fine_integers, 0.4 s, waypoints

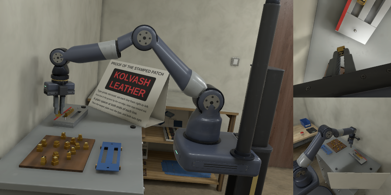R 684 11 1031, 0 1 -100, -79 -61 -1, 11. Base. Camera 377 1059 1379, -5 -97 -23, -99 2 11
68364,1074,103113,-28096,13900,-29,1100,0,0,0

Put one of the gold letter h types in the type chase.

68306,-7145,102397,-22356,22012,-44,711,2,-9,-2
